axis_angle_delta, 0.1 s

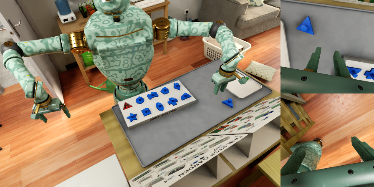R 439 -399 121, 0 0 -100, 1 -100 0, 110. L 468 462 124, 0 -1 -100, 20 -98 1, 30. Base. Camera 1004 6 789, -68 5 -73, 17 98 -9

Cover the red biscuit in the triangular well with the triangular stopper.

right position: 0.0 0.0 0.0
left position: 0.6 4.8 -1.6; rotation: 0.70 -0.08 0.71 0.7
base: 0.0 0.0 0.0
